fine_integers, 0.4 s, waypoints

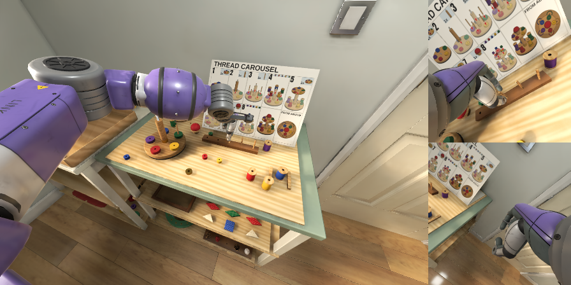R 534 -345 231, 0 0 -100, 99 17 0, 12, tips 17 28 106, 18 66 108, 6 43 74, -10 40 66. L 624 113 64, -1 0 -100, -100 0 1, 7, tips 15 -31 124, 16 -62 126, 6 -44 74, -10 -40 66. Base. Head 20 43. Camera 190 28 436, 69 24 -68, 33 -94 0
53376,-34488,23139,-20232,-24007,48,1229,1698,2751,10634,1766,6633,10783,590,4327,7406,-974,3993,6583,62395,11326,6353,22215,-22164,-65,685,1484,-3102,12443,1558,-6223,12580,641,-4352,7444,-995,-4024,6629,0,0,0,3415,7541

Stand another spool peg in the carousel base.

53374,-34491,23138,-20233,-24007,49,1243,1692,2734,10635,1687,6639,10768,588,4337,7427,-976,3992,6593,62389,11324,6368,22214,-22164,-66,0,1488,-3926,12451,1659,-5248,12603,642,-4365,7385,-995,-4024,6693,1,8,0,3407,7537
